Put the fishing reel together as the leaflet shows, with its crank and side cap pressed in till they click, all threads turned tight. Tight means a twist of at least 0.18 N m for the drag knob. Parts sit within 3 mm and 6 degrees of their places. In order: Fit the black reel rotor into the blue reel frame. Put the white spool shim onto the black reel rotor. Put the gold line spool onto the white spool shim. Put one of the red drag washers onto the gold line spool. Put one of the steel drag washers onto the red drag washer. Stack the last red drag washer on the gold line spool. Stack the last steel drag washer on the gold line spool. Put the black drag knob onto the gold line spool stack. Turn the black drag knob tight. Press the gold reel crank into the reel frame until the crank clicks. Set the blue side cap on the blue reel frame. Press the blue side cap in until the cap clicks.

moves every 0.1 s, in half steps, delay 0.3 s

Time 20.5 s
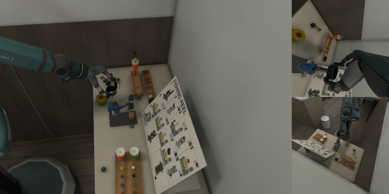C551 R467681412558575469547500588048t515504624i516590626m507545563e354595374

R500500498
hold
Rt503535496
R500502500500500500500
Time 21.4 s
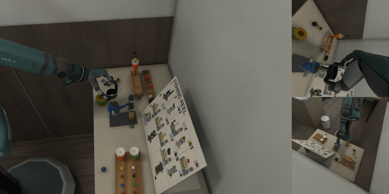C551 R467685412559575469547500588048t515504625i516590626m507545563e355596375

R500530500
R500526500
R498526500
R500526500
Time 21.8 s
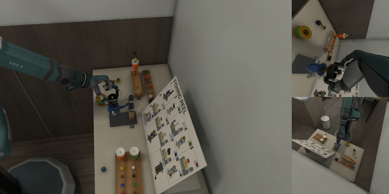C551 R468693412558575469547500588048t516504625i516590626m507545563e360597377

R500526500
R500518500
hold
hold
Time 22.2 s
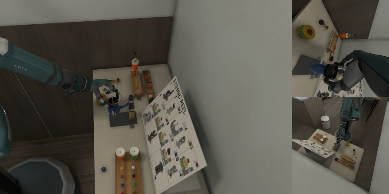C551 R467700411558575469547500588049t515504625i516590626m507545563e364599378

Rt503532497i501470498
Rt501519500i500484501m500500502
Rt501505502i500499502m500499505
Rt501494501i500508500m500501507
Rt500489499i500513497m500501507
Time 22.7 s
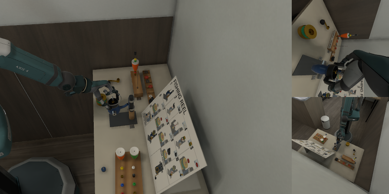C551 R467701412559575469547500588049t516504625i516590626m507545563e365599379

Ri500512497m500500506
Rt499489498m500499504
Rm500499503
hold
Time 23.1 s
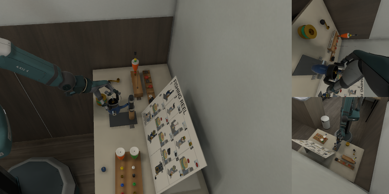C551 R468701412558575469547500588061t516496625i515600626m507545571e365599379

hold
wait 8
R490488506500498500500
R478472512
R464450517502496504500
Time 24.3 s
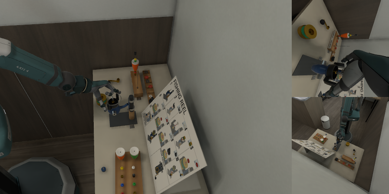C551 R467701412559575469547500588071t515488623i515604624m507544574e365599379

R456438523504498510500
R462436521510506520500
R474440516514516528500
R486450510515528538500
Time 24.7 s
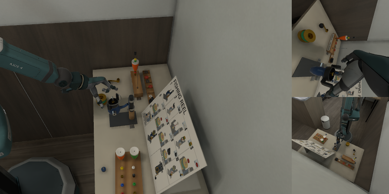C551 R463695414558576470546500589071t515488623i515604624m507544574e359597377

R494458506517536544500
R502468502517544546500
R508478498513548546500
R510490496511550544500
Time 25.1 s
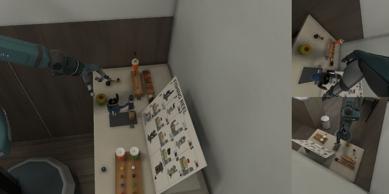C551 R456683417538588472555502583071t515488623i515604624m507544574e351595374

R512500494509550542500
R512514492505546536500
R510528492503540530500
R506548496502530522500
